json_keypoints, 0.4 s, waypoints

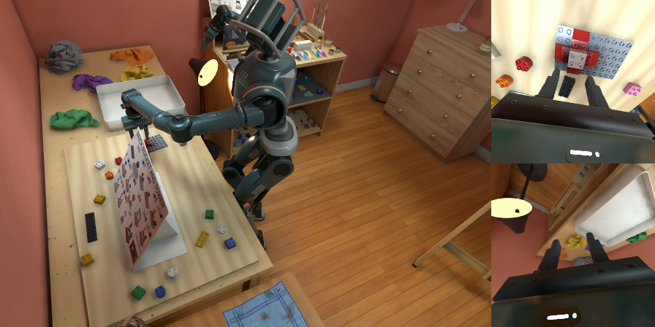R 309 -414 288, 47 -12 -88, 25 97 0, 50. L 566 110 89, -3 6 -100, -87 -50 -1, 49. Base. Camera 200 1192 1037, -8 -70 -71, -100 3 7
{"right": {"points": [252.7, -399.6, 392.9, 300.0, -447.4, 287.6, 317.6, -380.0, 287.9]}, "left": {"points": [568.6, 102.8, 208.3, 535.6, 92.4, 88.3, 595.6, 126.7, 88.8]}, "base": [0.0, 0.0, 0.000]}

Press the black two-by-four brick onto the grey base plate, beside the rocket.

{"right": {"points": [253.2, -398.8, 393.1, 300.2, -446.7, 287.7, 317.8, -379.4, 287.9]}, "left": {"points": [545.7, 146.7, 189.8, 503.2, 156.5, 72.7, 567.1, 184.4, 72.6]}, "base": [0.4, -0.3, 0.000]}
